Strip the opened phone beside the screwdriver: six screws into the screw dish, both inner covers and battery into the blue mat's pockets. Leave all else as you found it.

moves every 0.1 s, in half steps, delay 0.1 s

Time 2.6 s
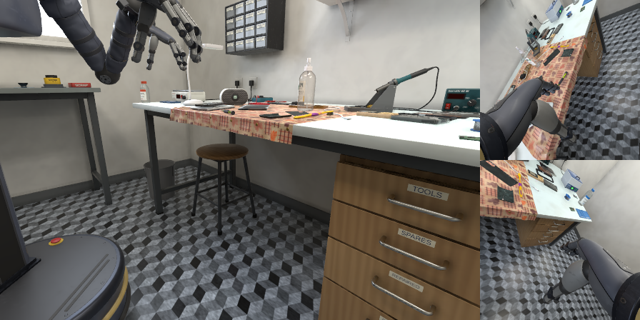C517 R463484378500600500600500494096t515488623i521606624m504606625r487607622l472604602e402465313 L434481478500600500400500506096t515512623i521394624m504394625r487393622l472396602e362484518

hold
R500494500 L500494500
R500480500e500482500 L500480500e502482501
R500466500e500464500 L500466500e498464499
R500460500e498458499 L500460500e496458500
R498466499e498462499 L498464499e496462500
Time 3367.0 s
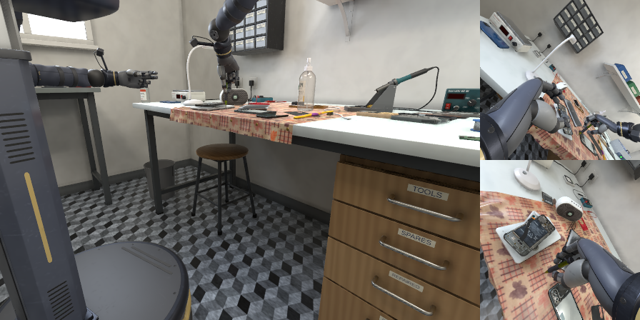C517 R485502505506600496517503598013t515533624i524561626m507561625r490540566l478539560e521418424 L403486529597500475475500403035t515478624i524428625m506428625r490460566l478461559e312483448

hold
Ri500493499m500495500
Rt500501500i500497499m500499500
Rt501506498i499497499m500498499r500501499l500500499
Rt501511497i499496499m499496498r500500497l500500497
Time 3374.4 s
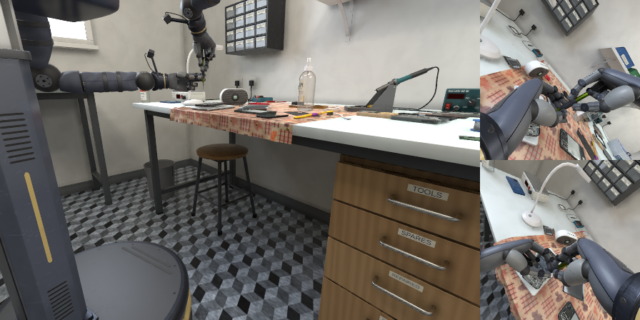C517 R461480514503599511518488598005t514536624i524556626m506556625r490543555l478542550e515412434 L459489515597500475475500403007t515464624i524441625m507443625r491460558l479460553e339491462

Rt500497500i499503500m500504500
Rt500496500i500504500m500505500
Rt500489500i500513500m500513500r500498504l500498504 Lr500499499
Rr500499503l500499503
Rt501493500i500508500r500498507l501498506
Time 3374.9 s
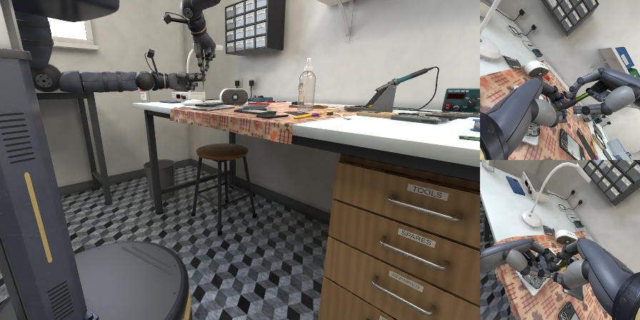C517 R461480514503599511518488598023t514528624i524566626m506566625r490542558l478541552e515412434 L459489515597500475475500403007t515464624i524441625m507442625r490459557l478459551e339491462

Rm500502500r500499504l501499503 Lr500498499
Rl500500502
Rr500500502l500500502
R500496500r500500502l501499503
R500478500r500500502l501499503
R500458500r500500502
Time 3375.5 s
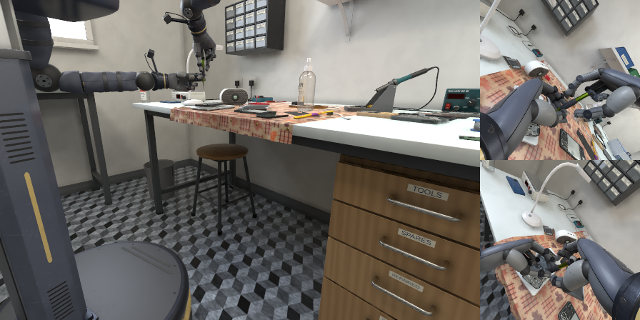C517 R461480514503599511518488598032t515523624i524570626m506570625r490540564l479539558e515412434 L459489515597500474474500403007t515464624i524441625m507442625r490457556l478459551e339491462

R498450499r500500502
R502450497
R520456487500494500500e515466474
R541466474498488499500
R560486458496484500500
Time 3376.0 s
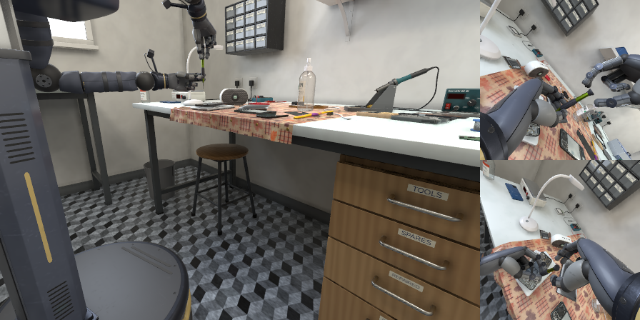C517 R463468513503599512517488598032t515523624i524570626m506570625r490540566l479539559e517404430 L459489515597500474474500403007t515464624i524441625m507442625r490457556l478459551e339491462

R574504448496480500500
R581510445497478501500e539494402
R581510445494478501500 Le497498505
R580508447494478501500 Le501498498
R579508448496478500500 L499498497502502501500e504500493
